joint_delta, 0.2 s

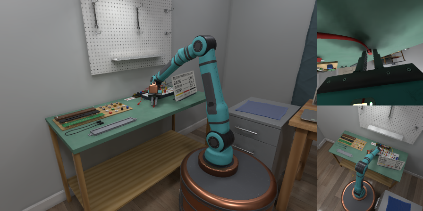R joints 4 12 114 32 90 -144, 595 85 768, -46 57 -68, -78 -63 0, 19. Base. Camera -418 1000 1252, 68 -65 -34, -70 -72 -2

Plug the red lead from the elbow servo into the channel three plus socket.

R500500502500497499500 B500500500
